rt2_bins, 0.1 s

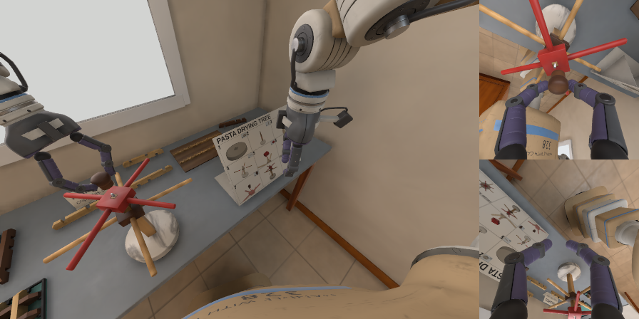R 310 -205 336, 0 0 -100, -92 39 0, 22, tips 0 -20 146, 0 19 147. L 396 205 333, -20 -28 -94, 80 -60 0, 27, tips 0 21 145, 0 -23 146. Base. Camera 98 -24 613, 67 -21 -72, -29 -96 0

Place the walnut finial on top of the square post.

0 128 128 128 128 128 128 211 128 128 128 128 128 128 126 129 126 128 128 127 231 128 128 128 128 128 128 128 128 128
